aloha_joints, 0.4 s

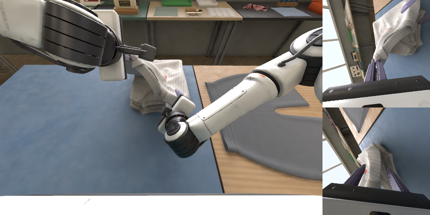R joints 94 13 -121 126 -157 96 69, 478 -43 90, 86 1 -50, -42 55 -72, 80. L joints 137 27 -124 129 -121 68 21, 524 109 266, 83 1 -56, -56 -1 -83, 6. Torso joints 323. Base. Head 0 53. Camera 144 0 484, 60 0 -80, 0 -100 0
[2.398, 0.471, -2.160, 2.246, -2.115, 1.181, 0.362, 0.05, 1.638, 0.225, -2.109, 2.207, -2.747, 1.684, 1.210, 0.63, 0.323, 0.000, 0.000, 0.000, -0.001, 0.921]

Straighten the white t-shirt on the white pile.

[2.398, 0.472, -2.160, 2.247, -2.116, 1.182, 0.363, 0.04, 1.653, 0.251, -2.096, 2.172, -2.741, 1.630, 1.184, 0.46, 0.323, 0.000, 0.000, 0.000, 0.000, 0.920]
